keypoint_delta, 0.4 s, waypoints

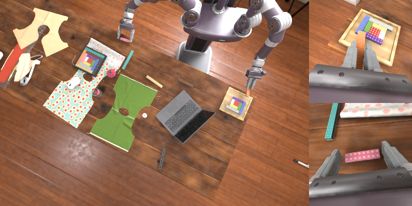R -246 1348 719, -25 60 -76, -95 0 31, 94. L 686 1289 308, -13 54 -83, -99 0 15, 20. Base. Camera 2226, -1 99 15, 100 1 0

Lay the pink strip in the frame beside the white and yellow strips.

R500501499461501513537500489 L500500500520500497480500503
